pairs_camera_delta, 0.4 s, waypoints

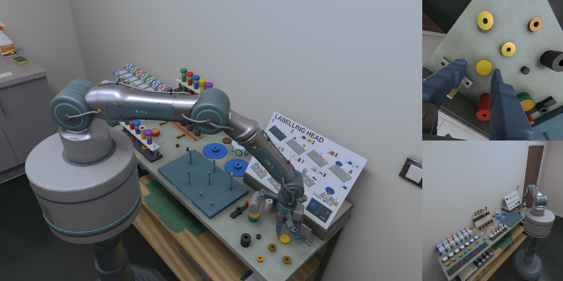R 263 343 1209, -2 80 60, -95 -20 24, 50. Base. Camera 1902, 2 -80 -60

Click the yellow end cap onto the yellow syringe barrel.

position x=+2 y=+28 z=+20 rotation rx=+0.1 ry=-0.1 rz=+0.0 | base forward=+0 left=+0 turn_left=+0.0
